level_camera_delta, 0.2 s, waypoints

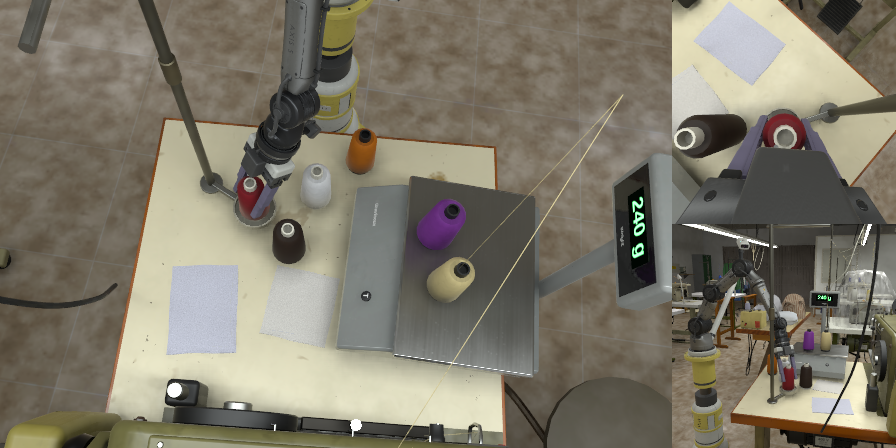R -103 937 391, -35 91 -24, -57 0 82, 48. Camera 1013, 5 94 35, 100 -5 0

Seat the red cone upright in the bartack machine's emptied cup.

R500502500500500500523
